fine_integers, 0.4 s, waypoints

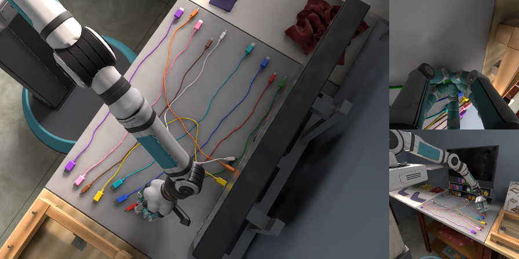R 603 -286 23, -33 -52 -79, -84 -23 50, 7, tips 0 -18 146, 7 -5 145, 6 8 145, -5 4 145, -17 -2 146. Base. Camera 748 -245 1274, -11 19 -98, 85 53 1
60301,-28636,2322,20554,-13842,309,728,0,-1836,14554,675,-453,14474,615,790,14504,-515,404,14493,-1722,-231,14586,0,0,0

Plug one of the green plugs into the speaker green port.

60461,-27948,4822,20562,-13843,306,211,0,-577,13897,-886,328,13328,-510,-670,13362,699,-933,13271,321,16,13475,-38,3,-1
